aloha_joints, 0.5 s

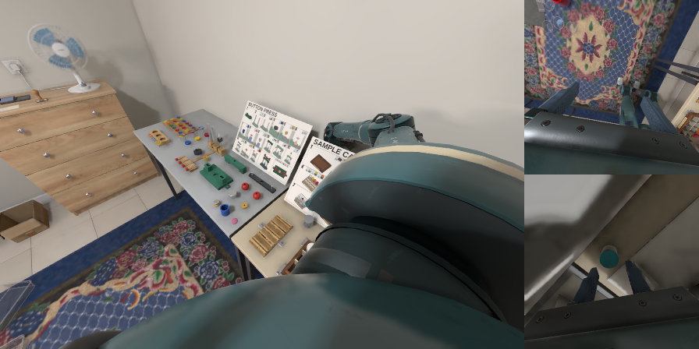R joints 56 76 -89 42 -70 63 -97, 325 -708 852, -1 0 -100, -85 53 1, 48. L joints -26 114 32 117 111 -83 38, 373 338 1128, 0 0 -100, 0 -100 0, 110. Torso joints 471. Base. Head -45 43. Camera 88 -59 1404, 52 -52 -68, -71 -71 0
[-0.450, 1.998, 0.556, 2.044, 1.943, -1.456, 0.661, 1.00, 0.973, 1.320, -1.560, 0.728, -1.226, 1.102, -1.692, 0.44, 0.471, 0.000, 0.000, 0.000, -0.783, 0.750]

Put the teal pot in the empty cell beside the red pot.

[-0.448, 1.999, 0.556, 2.043, 1.944, -1.458, 0.661, 1.00, 1.009, 1.320, -1.646, 0.724, -1.175, 1.077, -1.709, 0.44, 0.470, 0.000, 0.000, 0.000, -0.783, 0.750]
